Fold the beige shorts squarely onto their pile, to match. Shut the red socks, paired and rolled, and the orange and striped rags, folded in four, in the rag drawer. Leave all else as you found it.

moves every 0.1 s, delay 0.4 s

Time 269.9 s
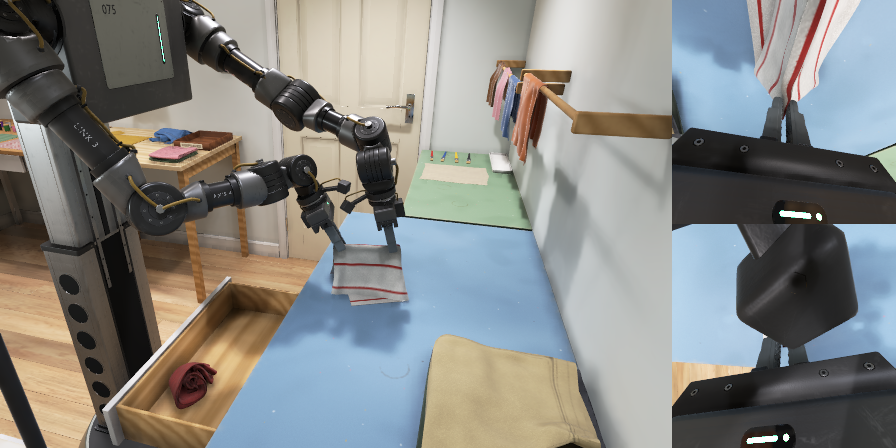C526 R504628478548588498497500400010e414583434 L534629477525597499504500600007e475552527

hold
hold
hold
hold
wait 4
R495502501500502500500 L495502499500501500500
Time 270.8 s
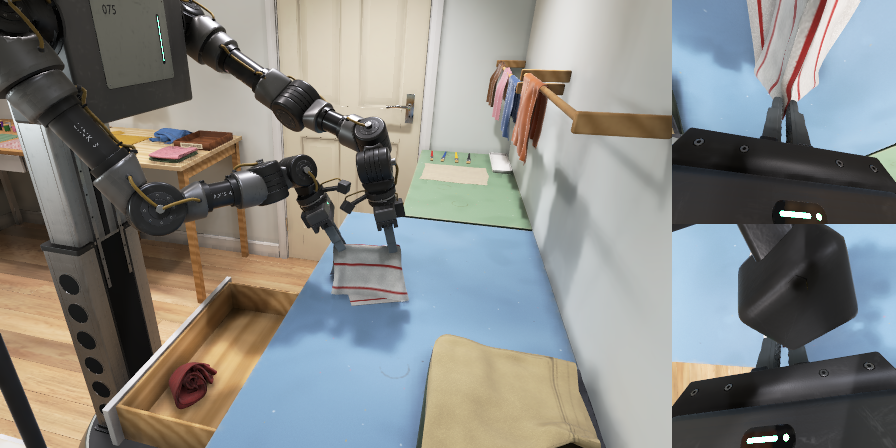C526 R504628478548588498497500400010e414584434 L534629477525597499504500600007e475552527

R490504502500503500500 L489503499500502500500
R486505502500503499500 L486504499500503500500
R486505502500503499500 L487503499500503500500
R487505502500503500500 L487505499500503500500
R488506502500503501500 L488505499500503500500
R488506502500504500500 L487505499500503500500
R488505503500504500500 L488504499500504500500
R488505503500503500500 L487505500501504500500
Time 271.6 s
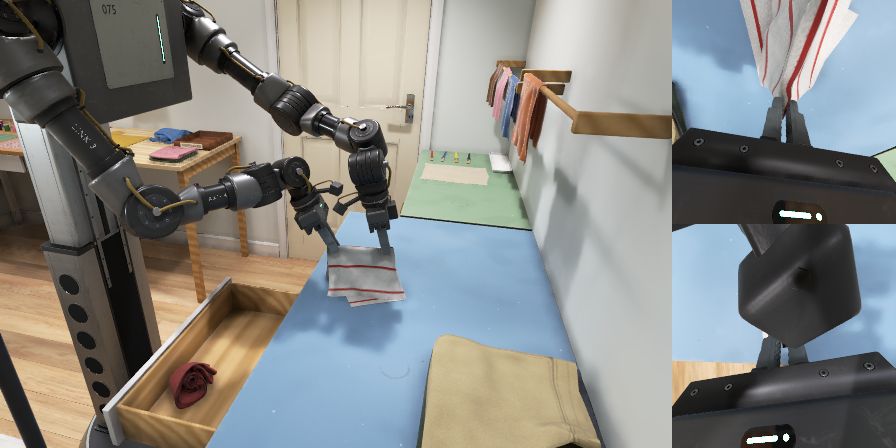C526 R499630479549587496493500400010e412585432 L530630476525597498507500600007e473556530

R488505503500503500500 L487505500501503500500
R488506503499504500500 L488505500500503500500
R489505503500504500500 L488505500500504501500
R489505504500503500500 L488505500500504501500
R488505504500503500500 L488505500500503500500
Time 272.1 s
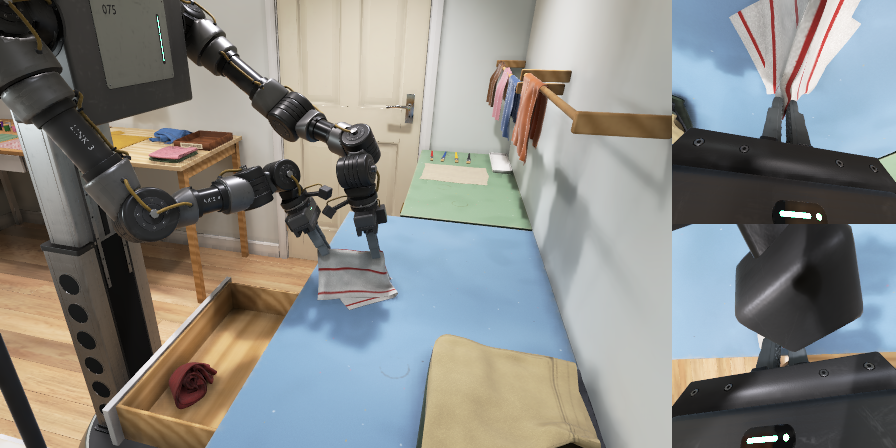C526 R493633480548587494487500401010e410586430 L524633476525597497513500599007e471561533

R488505505500503500500 L488505500500503500500
R489505504500504500500 L488506500500504500500
R489505505500504500500 L489505501500504500500
R490505504500503500500 L490505501500503500500
R494503503 L493504501
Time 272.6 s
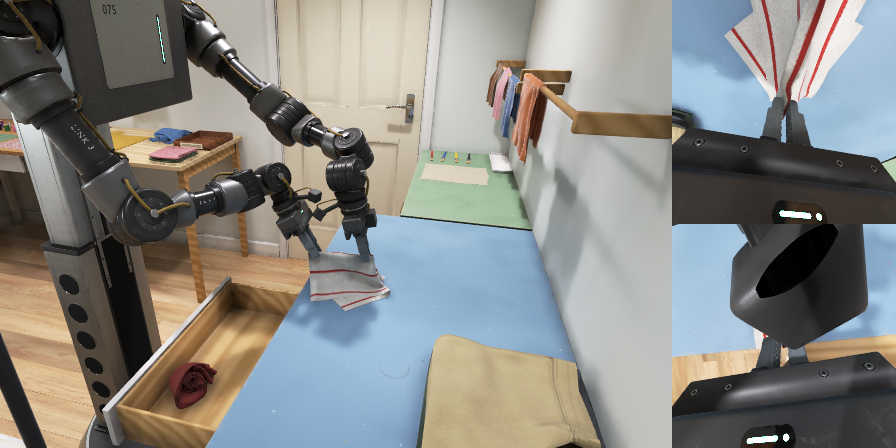C526 R487636482548587490480500402010e409587429 L517636476524597496519499598007e468565536

R497501501500501501500
hold
hold
hold
hold
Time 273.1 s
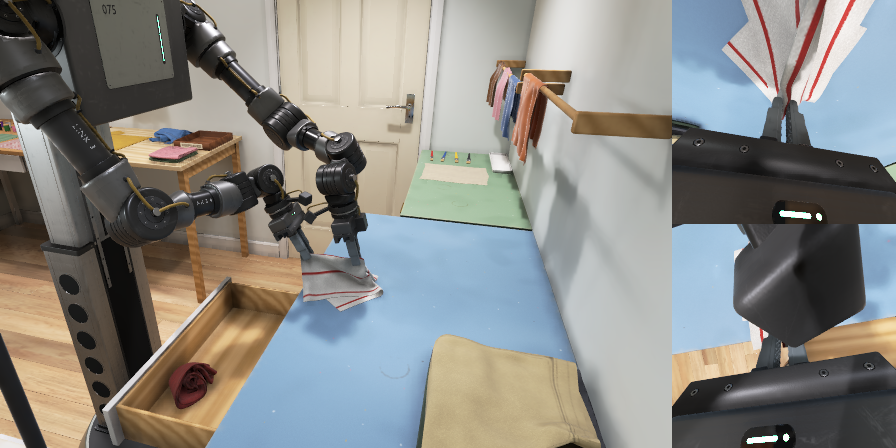C526 R483638483548587488476500403010e409587429 L512638476524597495524499597007e466568538

hold
R495500498500501500500 L495500496500502500500
R490501496500502500500 L489501492500503500500
R487502494500503500500 L486501490500504500500
R487502493500504500500 L486501490500504500500
R487502493500504500500 L486501491500504500500
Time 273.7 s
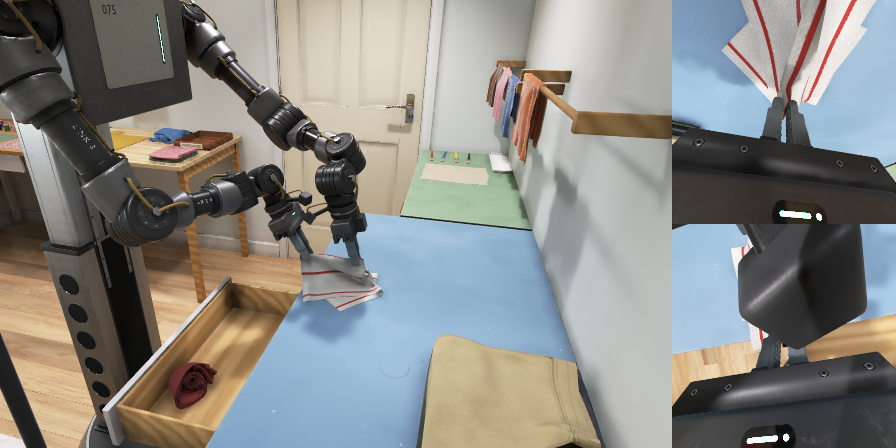C526 R482638483547587487475500403010e409587429 L512638476524597494525500597007e466568537

R488501494500504500500 L486502491500503500500
R488501495500504500500 L486502491500503500500
R488501494499504500500 L486501490500503500500
R487501494500503500500 L486501490500504500500
R488501494500503500500 L487501491500503500500
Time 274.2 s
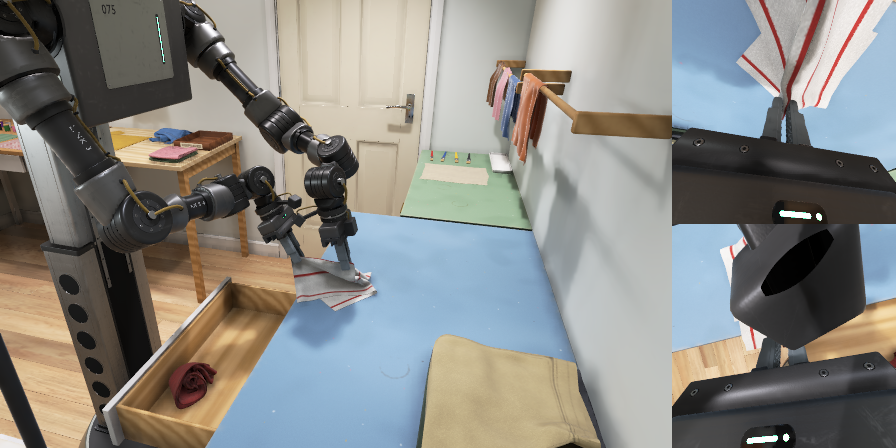C526 R476639480546587485469500405010e407587425 L505639471524597493531499595007e464570536

R492501496 L492501494500502500500
hold
hold
hold
hold
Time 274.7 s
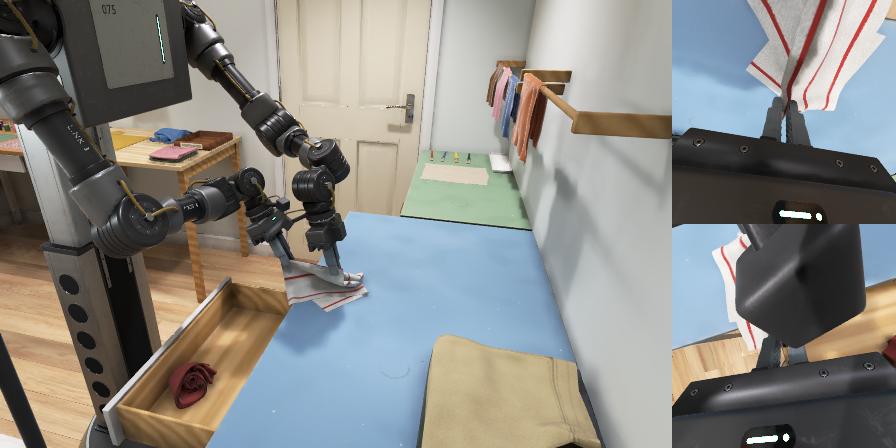C526 R470639478546587482464500407010e407587421 L499639467523597492535499594007e462571534

hold
R496500499500501500500 L495500498500501500500
R492501497 L491501496
R489501496500501500500 L489501495500501500500
R490501496500501500500 L490500495500501500522
R493500497 L493498496
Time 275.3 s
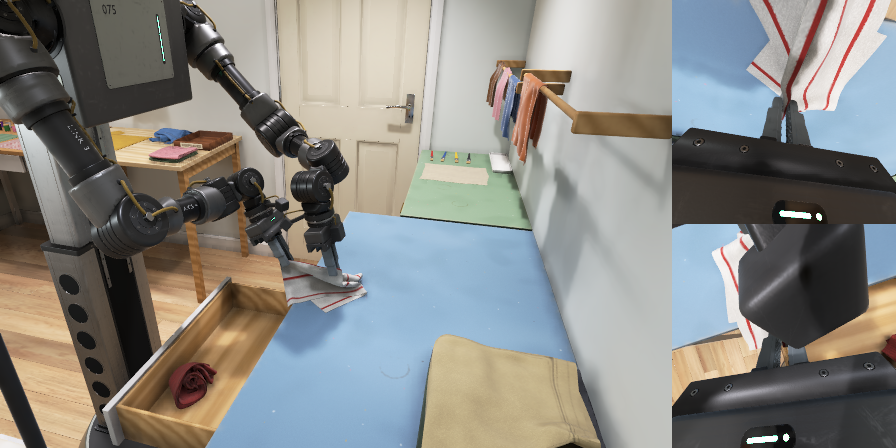C526 R470639477545587482464500407010e407587421 L499639466523597492536500593007e461571534

L498496499500500500520
L505489504498499500500
L510482508497499500500
L512479512497498500500
L511480514497498500504e501502510
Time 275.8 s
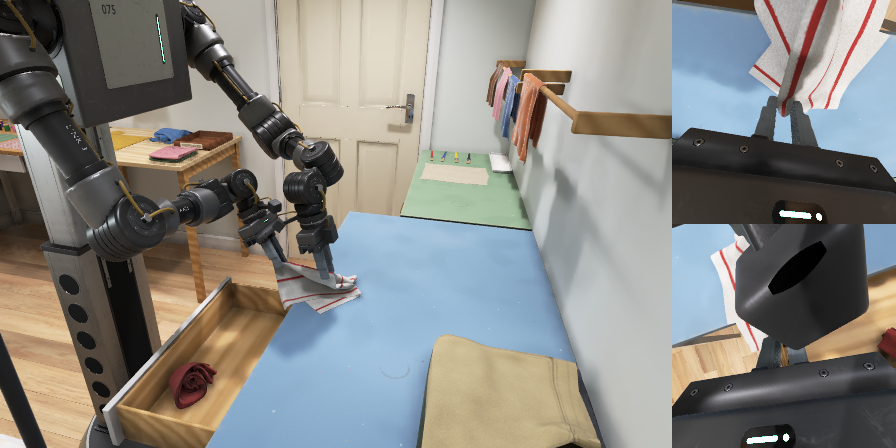C526 R466639476545587481462500407010e407587418 L495639464523597491538500593026e459572533

R500500500 L509485516496498500500e500504513
L508491518496497500500
L507496520492495499500
L507498524488493499505
L505500529486492498500
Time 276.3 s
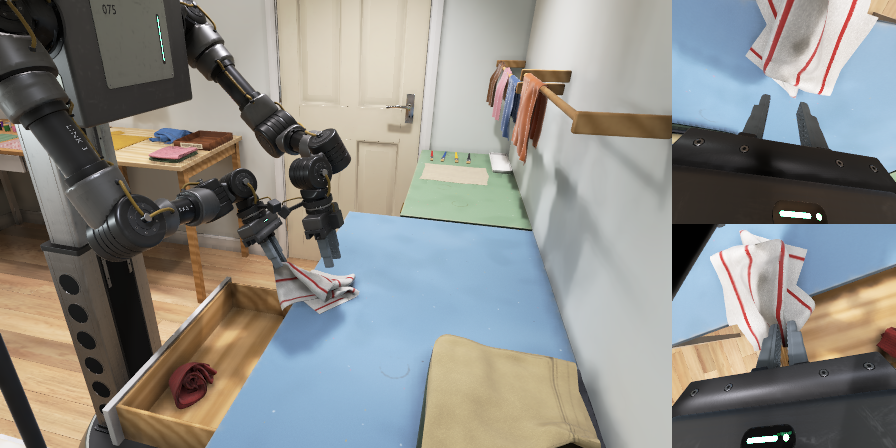C526 R466639476545587481462500407010e407586418 L499631468524596487535504593036e461572536

L504500533486491498500
L502501535485491498500
L502501536485491499504e473513556
L501501535485492499500e469511553
L499501532485492498500
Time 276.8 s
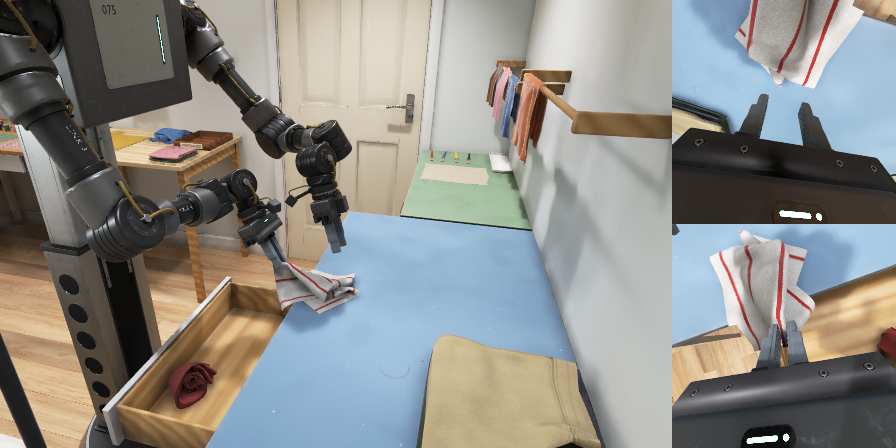C526 R466639476545587481462500407010e407587418 L502629479527593475527518595041e458578552

L496501526485491498500
L494501521485491498500
L491502515485491498500
L488503512486491498500
L484505511485491498500
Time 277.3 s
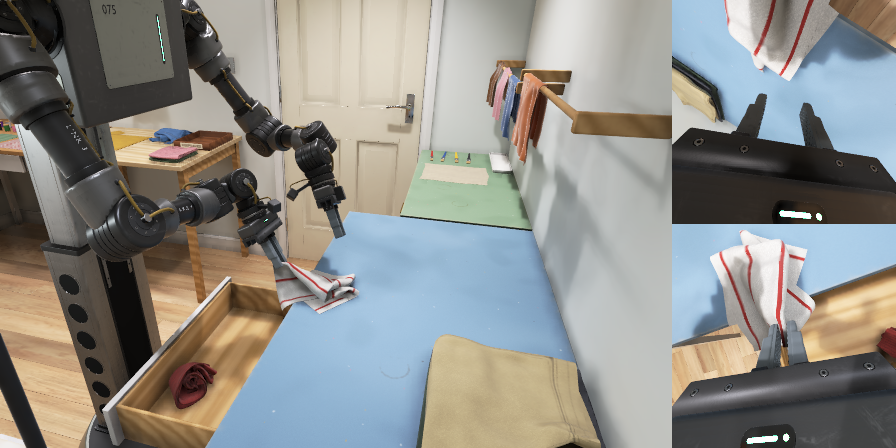C526 R466639476545587481462500407010e407587418 L503629498535583456512543590045e441584583

L481507512485491498500
L478509512485491498500
L476510512485491498500
L476511511485491498500
L475512511485491498500
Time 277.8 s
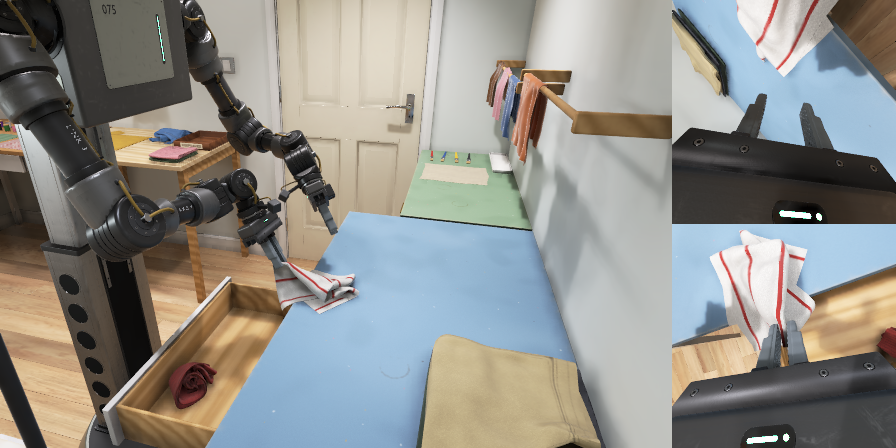C526 R466639476545587481462500407010e407587418 L498630504544570444502562578045e426587593

L476513511486491498500
L476514510486491498500
L477514508485491498500
L479513507485491498500
L480513504486492498500
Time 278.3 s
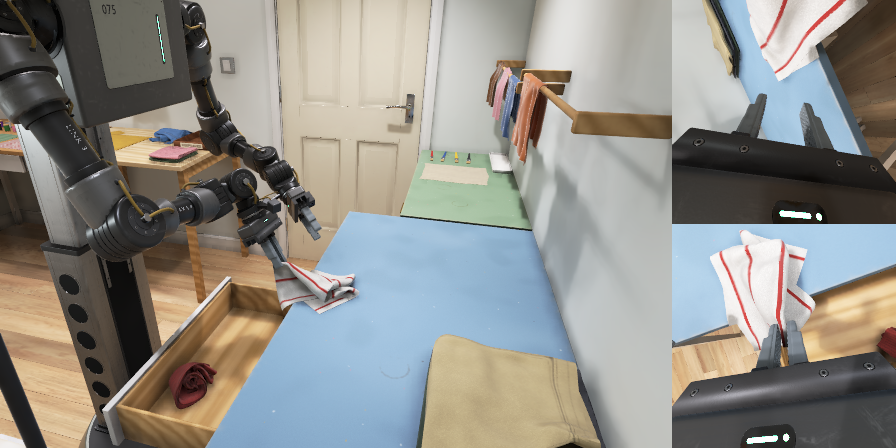C526 R466639476545587481462500407010e407587418 L487635510555553435493580560045e402589598

L480513500487492498500
L480514494488492499500
L479515489488493499500
L479516483488493499500
L478517480488493499500
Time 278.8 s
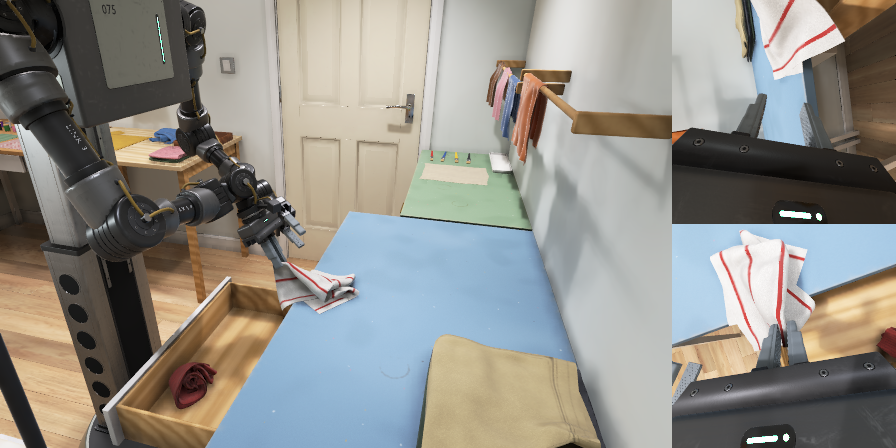C526 R466639476545587481462500407010e407587418 L476642514566535433489592537045e384590595

L478517477488492499500
L480516478489493499500
L487511484493496499500
hold
hold
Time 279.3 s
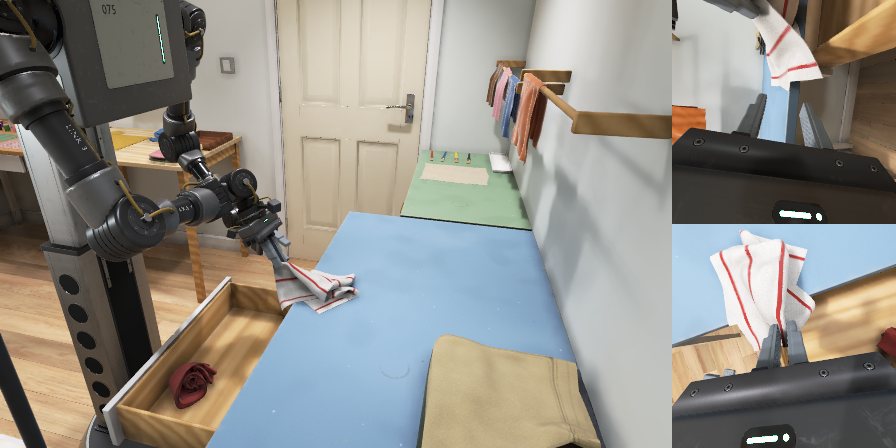C526 R466639476545587481462500407010e407587418 L464650508576518437487598513045e374593578

hold
hold
hold
L501504495498502504500
L502508490496504508500
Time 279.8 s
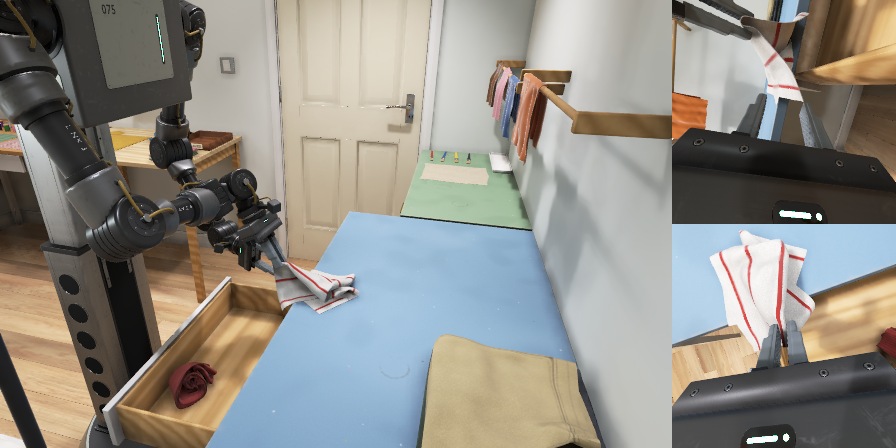C526 R466639476545587481462500407010e407587418 L460654502579512440488599504045e373594572

L504510488494506510500
L504510488494507510500
L506508490495507510500
L507506490495506509500
L509504491497504506500
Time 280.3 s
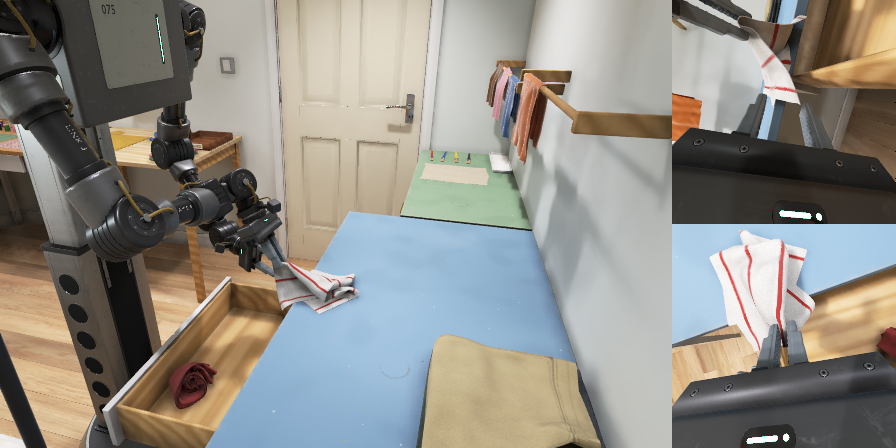C526 R466639476545587481462500407010e407587418 L460655501577514437483599501045e375595572

L510503492
L512502493
L513502494
L516502494
L515501494
